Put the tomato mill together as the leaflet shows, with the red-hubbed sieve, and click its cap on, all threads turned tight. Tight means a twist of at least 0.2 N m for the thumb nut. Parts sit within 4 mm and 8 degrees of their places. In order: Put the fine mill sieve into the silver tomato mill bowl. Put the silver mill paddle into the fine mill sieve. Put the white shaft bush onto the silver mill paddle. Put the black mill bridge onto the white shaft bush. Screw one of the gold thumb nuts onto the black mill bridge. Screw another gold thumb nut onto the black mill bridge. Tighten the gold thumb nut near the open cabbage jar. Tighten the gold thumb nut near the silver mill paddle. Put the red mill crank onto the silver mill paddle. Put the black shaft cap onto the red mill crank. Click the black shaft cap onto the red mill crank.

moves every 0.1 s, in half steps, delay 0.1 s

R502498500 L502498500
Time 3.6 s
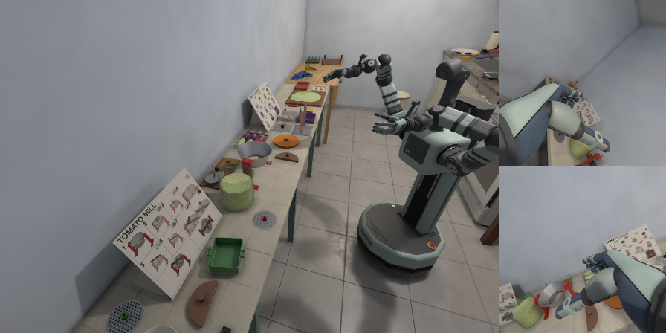C535 R605598587427535442438502579081t513490603i518589604m503590605r489590602e697612631 L623610484408483535536497593080t513510603i518411604m503411605r489410602e721617448

R502496500 L502496500
R502488500e498490500 L502488500e498490500
R504476501e498478500 L504476501e498476500
R504466501e498466502 L504466501e498466500
R504458499e500460498 L504458501e498460500
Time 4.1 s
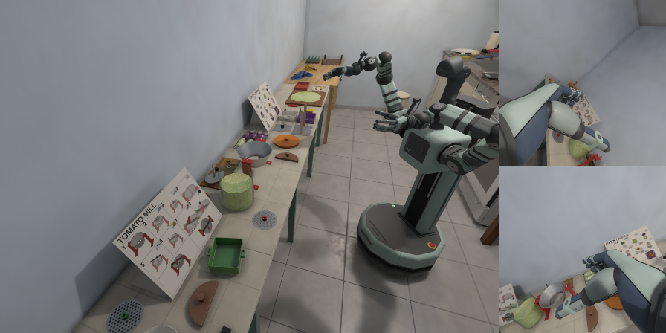C535 R605593587427535442438502579081t513490603i518589604m503590605r489590602e697608631 L623605484408484535536497593080t513510603i518411604m503411605r489410602e721613448

R502448500e501454494 L502448500e500458500
R502446500e500454492 L502446500e500458502
R502452500e499458496 L502452500e500458500
R502458500e498460498 L502458500e498460500
R502460502e498460500 L502462500e498460498
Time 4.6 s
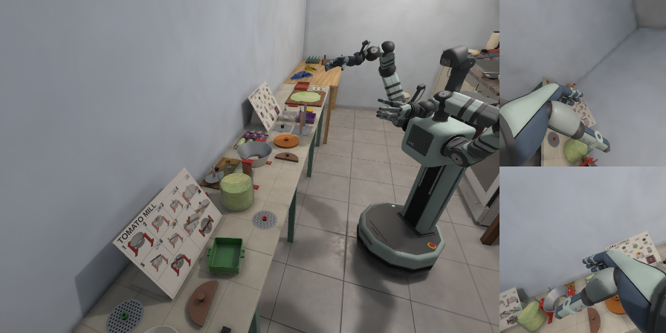C535 R605580587427535442438502579081t513490603i518589604m503590605r489590602e697596630 L623592484408484535536497593080t513510603i518411604m503411605r489410602e721601448

R504460501e498460500 L504460499e498460498
R504458499e498460500 L504458499e498458500
R502456500e498458498 L502456502e498458500
R502458500e498460500 L502458502e498460500
R502458500e498460500 L502458500e498460500
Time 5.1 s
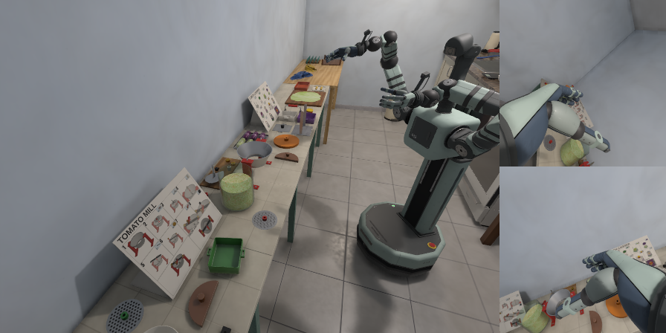C535 R605569587427535442438502579081t513490603i518589604m503590605r489590602e697585630 L623581484408484535536497593080t513510603i518411604m503411605r489410602e721590448

R502458500e498458498 L504458499e500460500
R504456499e500458498 L504458499e498460500
R504458501e500460500 L504458499e498460500
R504460501e498460502 L502460500e498460500
R502458502e498460500 L502458502e498460500
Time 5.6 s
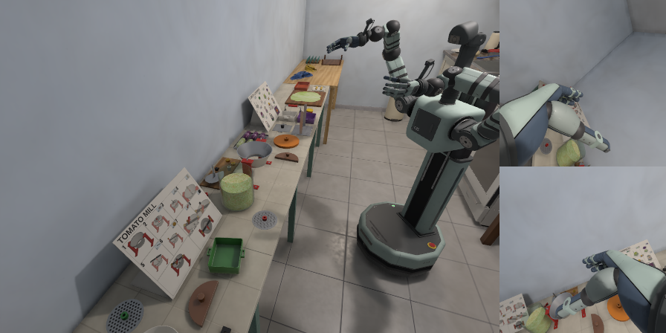C535 R605558587427535442438502579081t513490603i518589604m503590605r489590602e697574630 L623570483408484535536497593080t513510603i518411604m503411605r489410602e721579448

R502460500e498460500 L502460502e498460500
R502458500e498458498 L502458500e498460500
R504462499e498460500 L504462499e498460498
R504468499e497464507 L504468499e496462499
R504480499e495474507 L502480500e496472499
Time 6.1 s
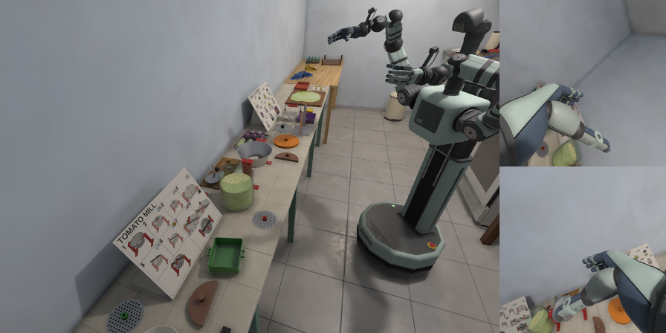C535 R605548587427535442438502579081t513490603i518589604m503590605r489590602e697563631 L623560484408484535536497593080t513510603i518411604m503411605r489410602e721568448

R502492502 L502492502
hold
R502496500
hold
L504496499
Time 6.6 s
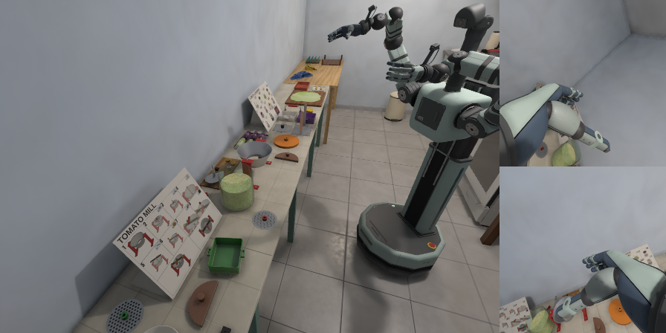C535 R605547587427535442438502579081t513490603i518589604m503590605r489590602e697562631 L623559484408484535536497593080t513510603i518411604m503411605r489410602e721566448

hold
Rr500499500
Ri501500500m501500500r500483501
Ri502500500r501456489
Rm502500500r502447464
Rr502463455
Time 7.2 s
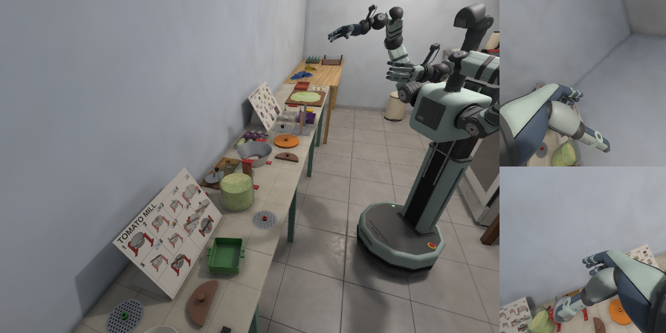C535 R605547587427535442438502579081t513490603i519589604m504590605r490547592e697562631 L623559484408484535536497593080t513510603i518411604m503411605r489410602e721566448

Rr501486465
hold
Rr500500495
hold
Lr500501500
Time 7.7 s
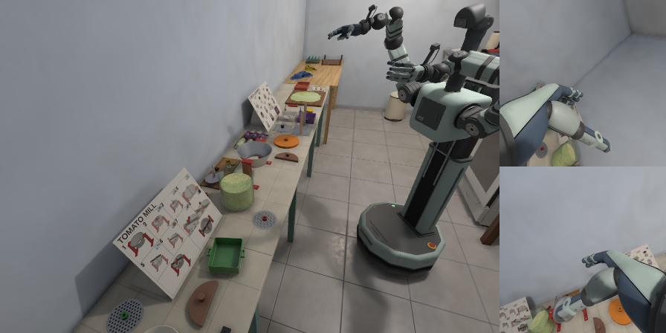C535 R605547587427535442438502579081t513489603i520589604m505590605r491534556e697562631 L623559484408484535536497593080t513510603i518411604m503411605r489410602e721566448

Li501500500m501500500r500517501
Li502500500r501544490
Lm502500500r502554465
Lr502538456
hold
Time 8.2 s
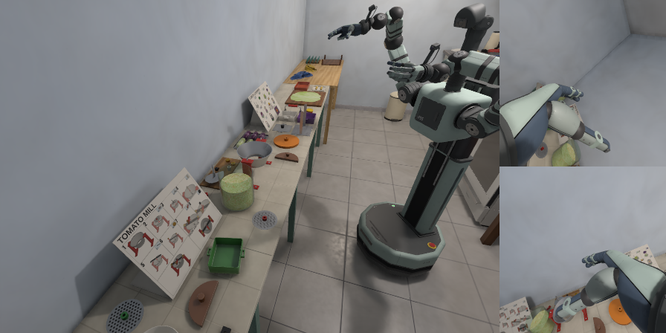C535 R605547587427535442438502579081t513489603i520589604m505590605r491534556e697562631 L623559484408484535536497593080t513510603i520411604m505411605r491467566e721566448

hold
Lr500501495
R502502502t500502501i500496501m500498500 L504500499t500499500i500504501m500502500r500499496
R502514502506496501500t500505501i500492501m500495500 L505510495493502497500t500495501i500508501m500505500r500499497
R503528504513492504500t500508501i500490501m500492500 L507522486485504495500t500492501i500510501m500508500
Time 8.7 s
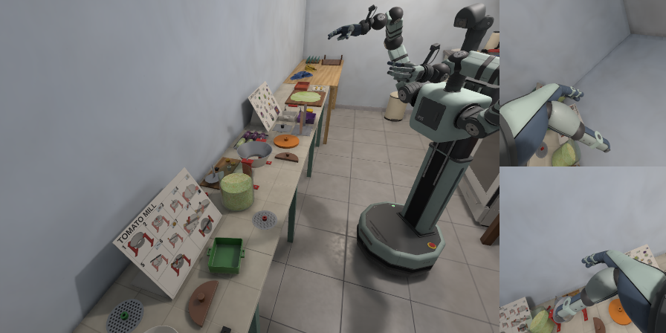C535 R605549587428537442437499578079t513493604i520583605m505586605r491534556e697562632 L624561483408486537537500593079t513508604i520417605m505414605r492466556e722567447

R504542507519488504500t500510501i500489500m500490500 L508534480476508493500t500490501i500511500m500510500
R504554509525484503500t500511500i500489500m500489500 L509542476469510490500t500489500i500511500m500511500
R502564510529480504500t500511500i500490500m500489500 L513548471467510488500t500489500i500510500m500511500
R502566510529480504500t500510500i500496500m500489500e480554551 L513552471465510489500t500489500i500504500m500511500
R502566510529480504500t500505500i500496500m500495500e471562547 L511552473463510489500t500494500i500504500m500505500
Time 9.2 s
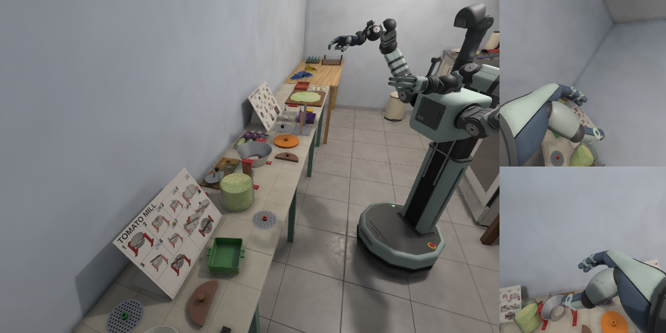C535 R606563589435547441427481566051t513507605i520570606m505572605r491534556e695573645 L626572477411504545545519587051t513493604i520430606m505428605r492466556e728579434

R500568512531480504500t500501500i501500500m500499500e478562543 L511552473463510489500t500498500i500501500m500501500
R502568510532480506500t500512499i500493499m500495499r500500498e488558541 L511550473465510487500t500488499i500507499m500504499r500500499
R504568509529480504500t500501500i500499500m500498500r500500499e489560537 L513550471465512487500t500499500i500501500m500502500r500501500
R504566509529480504500t500505500i500497500m500497500e494558534 L513552473463512489500t500493500i500504500m500505500r500500499
R502568510531480504500t500496500i500502500m500501500r500500501 L511552473463510489500t500504500i500497500m500499500r500500501
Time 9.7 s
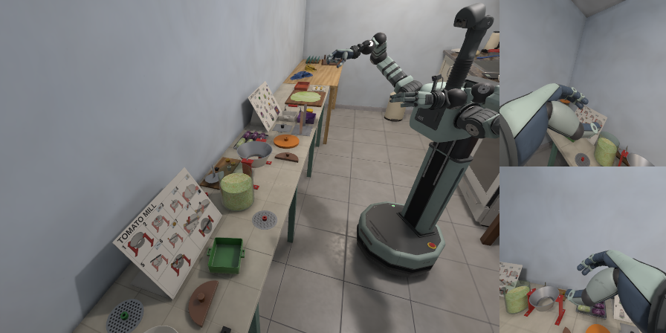C535 R606583592443561445418462543041t513513605i520566605m505567605r491534555e691589655 L628588470418530548557540572039t513486604i520434605m505433605r492466555e736595423

R502568510530480506500 L509550474463510487500m500499500
R500568510529480504500m500501500 L511552473463510487500
R502568510531480504500t500499500 L511552473465510489500
R504568509531480504500 L511552473465510489500
R502568510530480506500 L509552474465512487500
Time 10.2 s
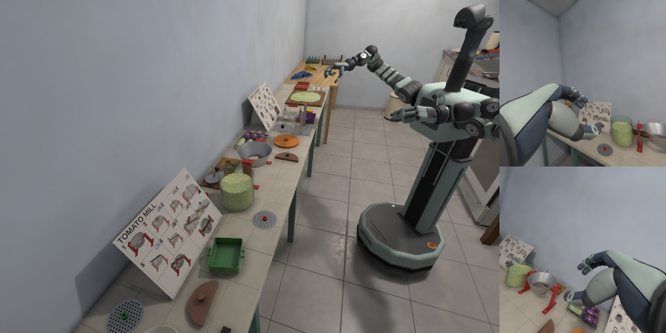C535 R606604595450574455414450511044t513511604i520567605m505568605r491534556e693601662 L631604462428556541569554548044t513489604i520432605m505432605r492466556e742606420

R502570510530480506500 L509552476463512487500r500500499
R502568510531480504500 L509552476463510487500
R502568510531480504500 L511552475465510487500
R502568508529480504500 L511552475465510489500
R504568507529480504500 L509552476465510489500
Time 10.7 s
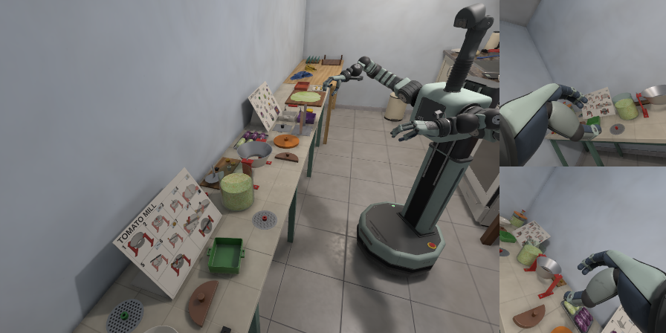C535 R606621597454582467417447484044t513511604i520567605m505568605r491534556e696611665 L633618455438573528578557524044t513489604i520432605m505432605r492466555e745612419

R504562507527482505500 L509554476465510487500
R504552507523484504500 L509552476465510489500
R503538505519488502500 L510548478467510490500
R503524504513492502500 L509542482471508489500
R502512502 L507532486478506492500
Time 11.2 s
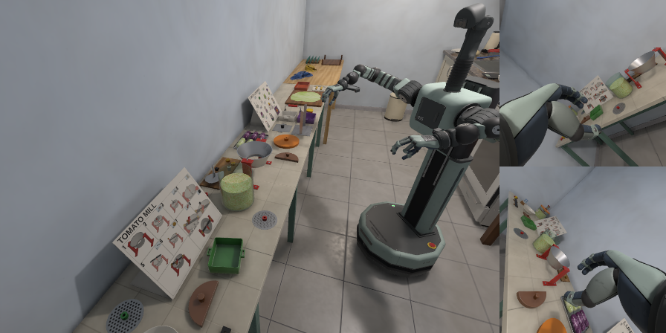C535 R607634599455587478422450463044t513511604i520567605m505568605r491534556e697616666 L636632449448585509585552499044t513489604i520432605m505432605r492466555e746615418

R502504502 L506520491485504495500
L505510495
hold
R502498500500500502500
hold
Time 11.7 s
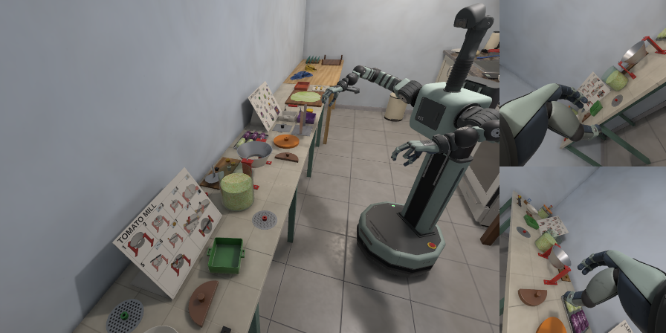C535 R607634599455587478422450462044t513511604i520567605m505568605r491534556e698616667 L636635447450587504586550494044t513489604i520432605m505432605r492466555e746616418

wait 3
R504498501
L504496501
R504496501
hold
hold
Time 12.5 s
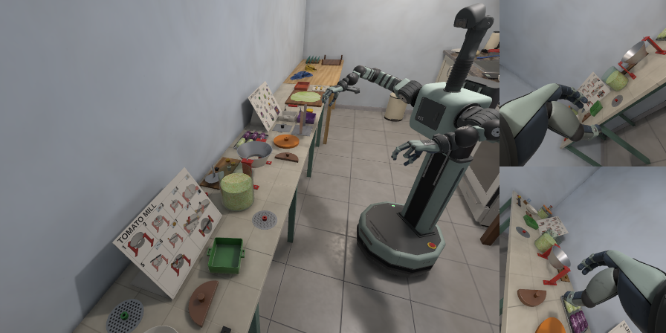C535 R607634599455587478422450462044t513511604i520567605m505568605r491534556e698617667 L637635447450587504586550494044t513489604i520432605m505432605r492466555e746616418

hold
B501501499
B504503498
B509506496
B515509493
B520512491
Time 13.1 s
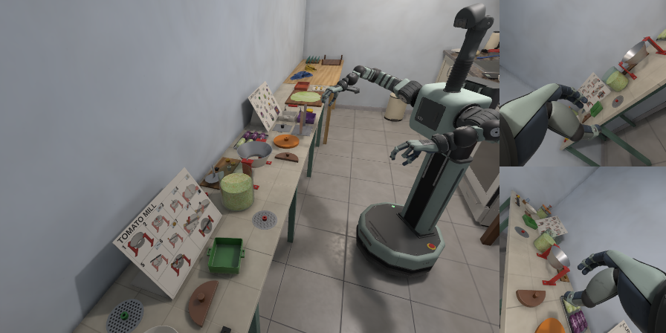C535 R605634599454586479422450463044t513511604i520567605m505568605r491534556e696616664 L633634446450586505586550493044t513489604i520432605m505432605r492466555e741615415

B525516489
B529519486
B534521484
L502500498 B538523482
B542526481
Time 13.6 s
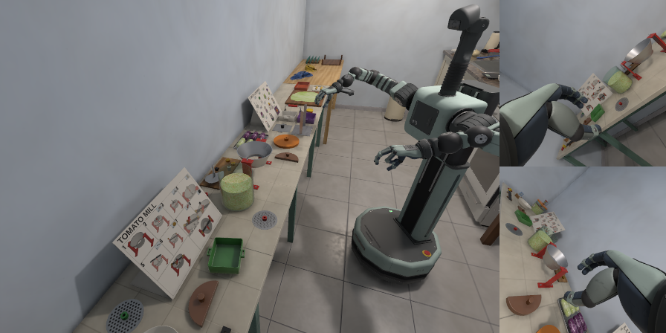C535 R592634592453587482420450468044t513511604i520567605m505568605r491534556e688616654 L610634438450587508586550488044t513489604i520432605m505432605r492466555e720615403

B545529479
B549531477
B552532475
B555534474
R500500500 B557535474
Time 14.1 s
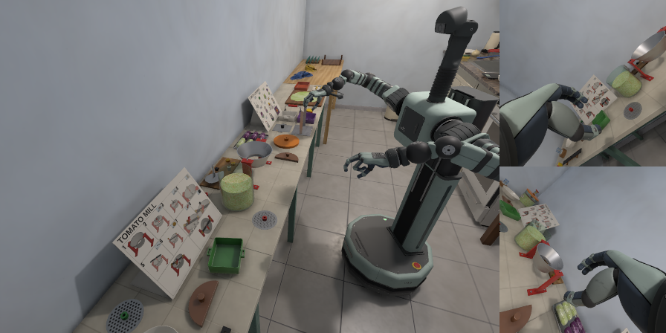C535 R572634584452587486417450475044t513511604i520567605m505568605r491534556e674616638 L576635429451587512584550480044t513489604i520432605m505432605r492466555e683615385

B560537472
B562537471
B562538471
B563539471
B563539471
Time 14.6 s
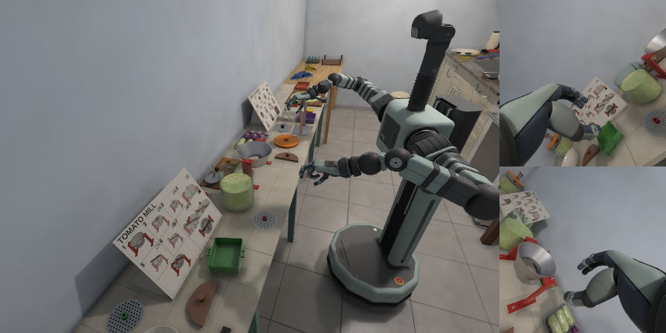C535 R550634578451587491415450483044t513511604i520567605m505568605r491534556e654616620 L538635423453587517582550472044t513489604i520432605m505432605r492466555e637615367

B563538471
B563538471
B562538471
B561538471
B559537472
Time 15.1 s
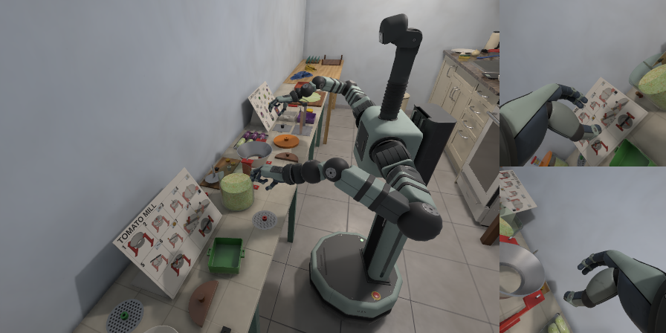C535 R522634574450587497414450494044t513511604i520567605m505568605r491534556e633616604 L492635421455587522578550462044t513489604i520432605m505432605r492466555e588616355

B557535473
B555533475
B552532476
B548530477
B545528479
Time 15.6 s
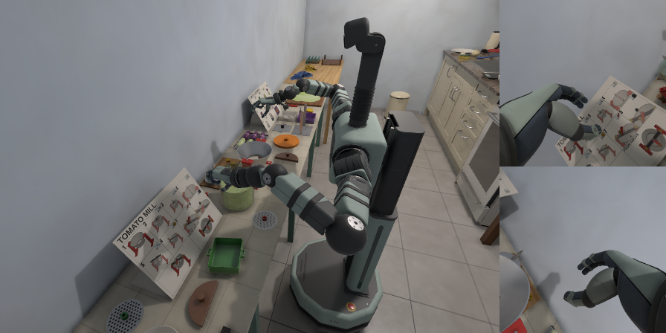C535 R500634572450587501413450502044t513511604i520567605m505568605r491534556e613617592 L457635423458587526574550455044t513489604i520432605m505432605r492466555e545616348

B542526481
B538524483
B533521484
B528518486
B524515488
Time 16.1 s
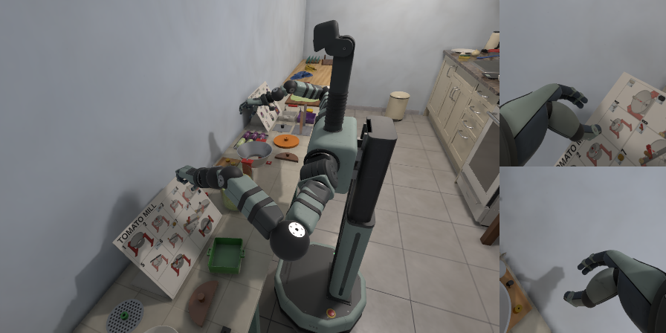C535 R487634572450587504414450506044t513511604i520567605m505568605r491534556e599617585 L435635426459587529572550451044t513489604i520432605m505432605r492466555e515616346

B519512491
B514509494
B509506496
hold
hold
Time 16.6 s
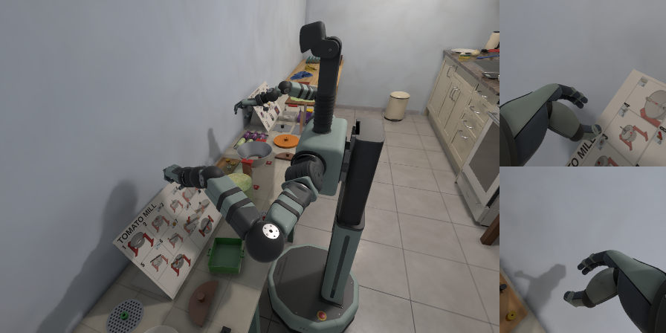C535 R481634573450587505414450508044t513511604i520567605m505568605r491534556e594617583 L427635428460587530570550450044t513489604i520432605m505432605r492466555e505616346

hold
hold
hold
hold
hold
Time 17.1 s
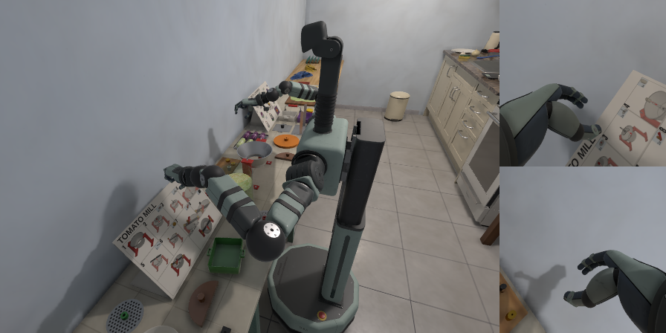C535 R482634573450587505414450508044t513511604i520567605m505568605r491534556e594616583 L427635428460587530570550450044t513489604i520432605m505432605r492466555e505615346

hold
R508488480500494498500t500501500i500499500m500499500
R512484459499486494500t500503500
R517494431500478492500t501513499i500494500m500494499r500500498
R521512410502470489500t500502500i500499500m500499500r501500500
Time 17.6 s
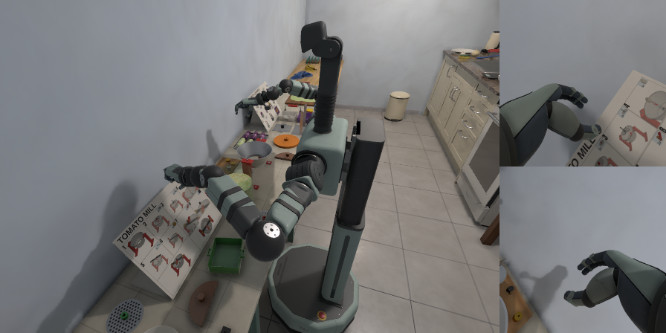C535 R484633562454589499411454498035t513517604i520564605m505565605r491534555e594615583 L427635428460587530570550450044t513489604i520432605m505432605r492466555e505616346

R523522400502466487500t500498500
R524526397501466485500r500500501
R524526395501466485500
R524524397504466487500t500499500
R524524397504466487500
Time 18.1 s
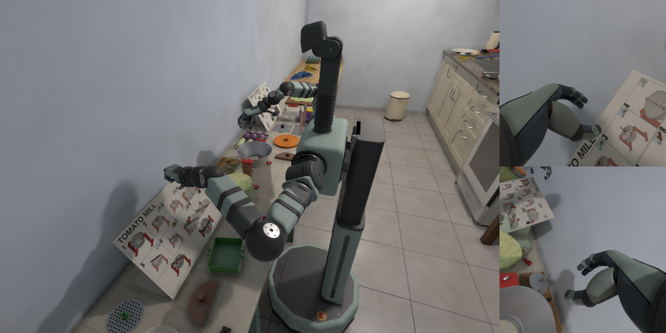C535 R490640537466594490411465471041t513513604i520566605m505566605r492534556e589608583 L427635428460587530570550450044t513489604i520432605m505432605r492466555e505616346

R524526397504466487500
R524526395506464489500
R524524395506466489500
R524526395508466488500
R522524398508466490500e415452472
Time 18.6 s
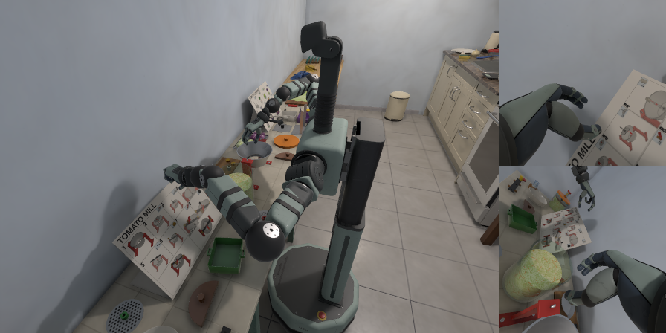C535 R497648506483598487423479440040t513513604i520566605m505566605r492534556e573594579 L427635428460587530570550450044t513489604i520432605m505432605r492466555e505616346

R522524396508466490500e402468469
R526526395508466490500e394474460
R526530397509466492500e393472446
R524534397509466492500e395470431
R525540399509468494500e397478421
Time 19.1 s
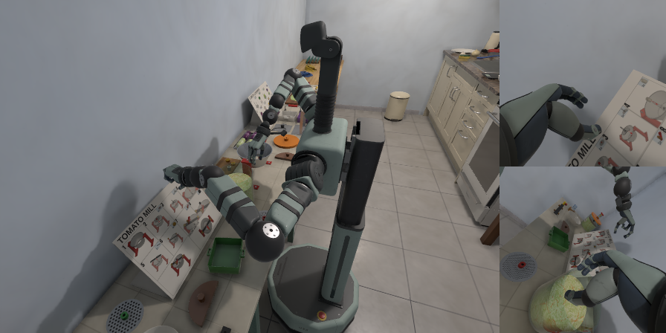C535 R503655481494599491442489419040t513513604i520566605m505566605r492534556e545585566 L427635428460587530570550450044t513489604i520432605m505432605r492466555e505616346

R524548404511470494500e397492412
R521558412509472494500
R521570420507474496500
R517586442506480499500
R511598463504486499500
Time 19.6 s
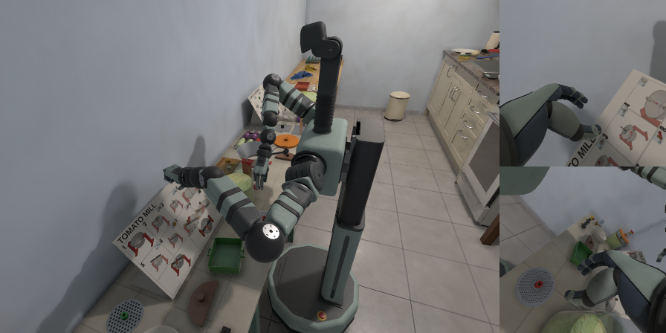C535 R508675457500600499465499406041t513513604i520566605m505566605r492534556e520589543 L427635427460587530570550450044t513489604i520432605m505432605r492466555e505616346

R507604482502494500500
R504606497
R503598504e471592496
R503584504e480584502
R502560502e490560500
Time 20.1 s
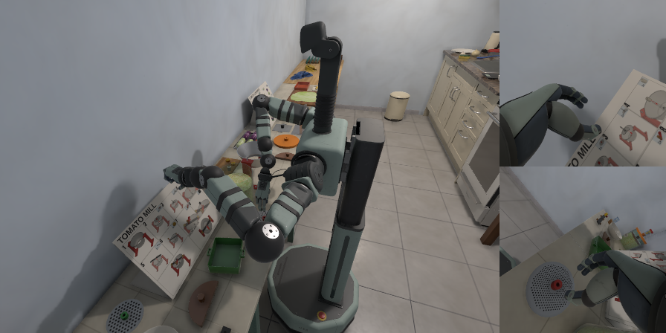C535 R509701456500600500466500406041t513513604i520566605m505566605r492534556e510611538 L427634428460587530570550450044t513489604i520432605m505432605r492466555e505615346

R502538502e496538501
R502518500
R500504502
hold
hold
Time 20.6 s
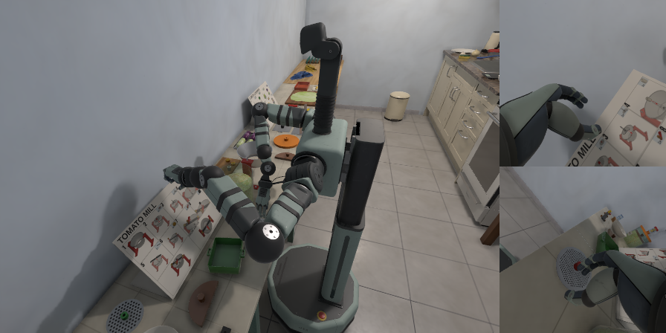C535 R509704456500600500466500406041t513513604i520566605m505566605r492534556e509616538 L427635428460587530570550450044t513489604i520432605m505432605r492466555e505616346

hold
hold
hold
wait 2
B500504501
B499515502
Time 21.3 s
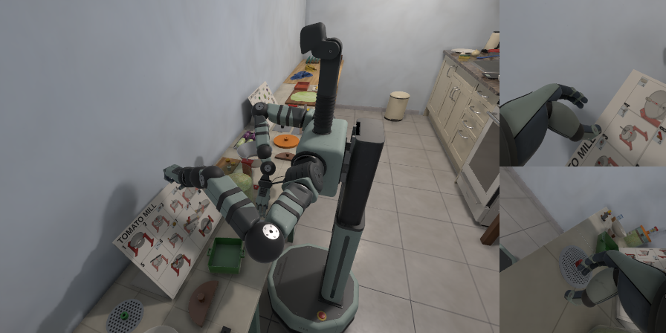C535 R509704456500600500466500406041t513513604i520566605m505566605r492534556e509616538 L427635427460587530570550450044t513489604i520432605m505432605r492466555e505616346

R502500500 B499527504
B499532505
B499528504
B500515502
hold
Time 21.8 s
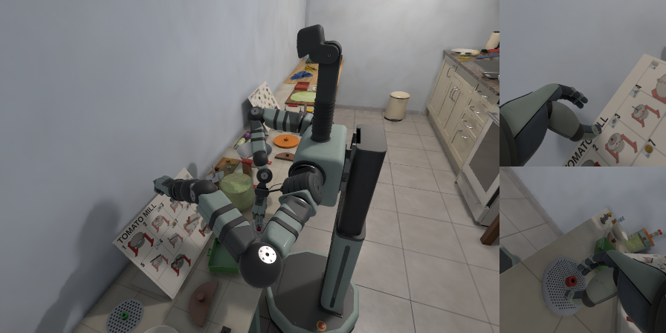C535 R504705441500600501468501405041t513513604i520566605m505566605r492534556e504616525 L422635410460586530571550451044t513489604i520432605m505432605r492466555e502616332

hold
hold
hold
hold
hold
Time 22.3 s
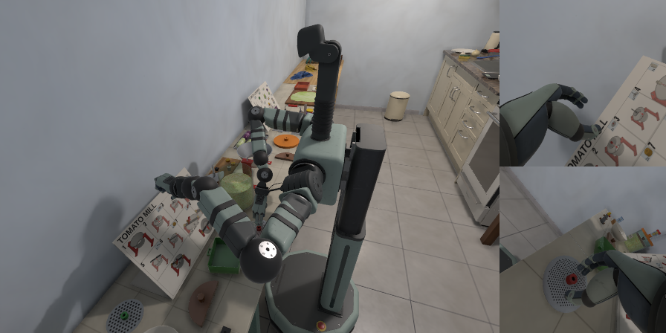C535 R505704443500600500467500405041t513513604i520566605m505566605r492534556e504616525 L423635413459587529571550451044t513489604i520432605m505432605r492466555e503616333

hold
hold
hold
hold
B501504502
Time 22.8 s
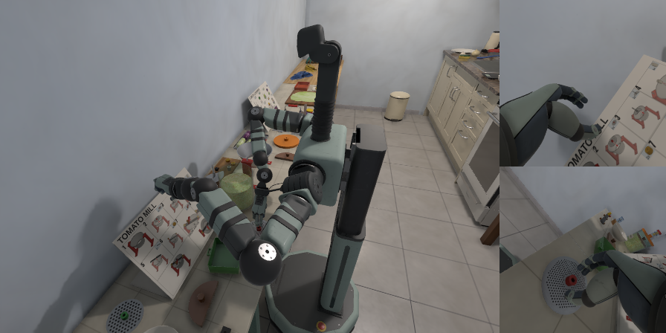C535 R505704443500600500467500405041t513513604i520566605m505566605r492534556e504616525 L423635413459587529571550450044t513489604i520432605m505432605r492466555e502616333

B502510505
B502512506
hold
hold
hold
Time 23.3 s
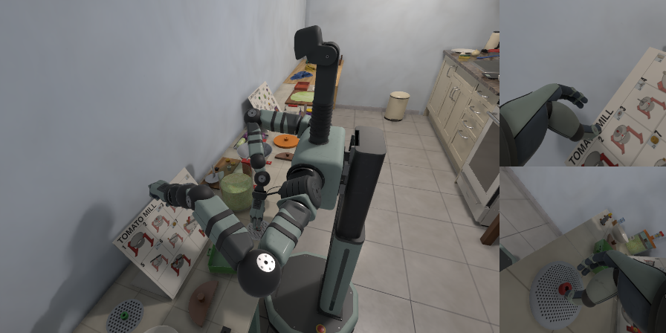C535 R502705438500600500469500405041t513513604i520566605m505566605r492534556e501616521 L421635407459587529572550452044t513489604i520432605m505432605r492466555e502616329

hold
hold
hold
hold
hold
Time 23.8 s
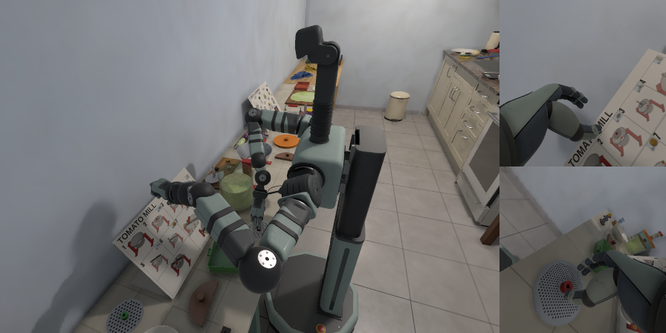C535 R503705439500600500469500405041t513513604i520566605m505566605r492534556e501616521 L422635408459587529572550452044t513489604i520432605m505432605r492466555e502616329

hold
hold
hold
B499503498
B498506497
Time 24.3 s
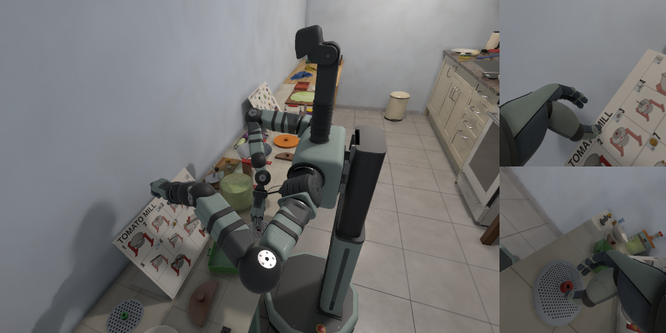C535 R503704439500600500468500405041t513513604i520566605m505566605r492534556e501616521 L422635408459587529572550451044t513489604i520432605m505432605r492466555e502616329

B498506498
hold
hold
hold
hold
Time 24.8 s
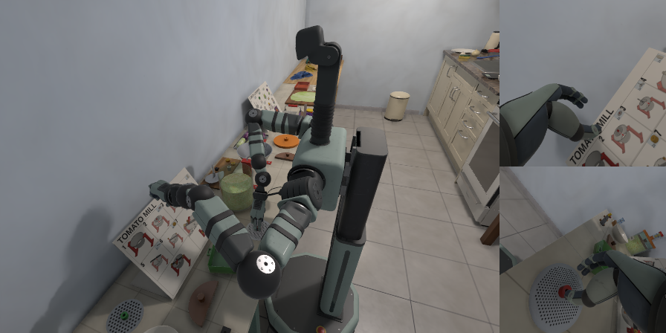C535 R503704438500600500468500405041t513513604i520566605m505566605r492534556e502616520 L422635407459587529571550451044t513489604i520432605m505432605r492466555e501616327

hold
hold
hold
hold
hold
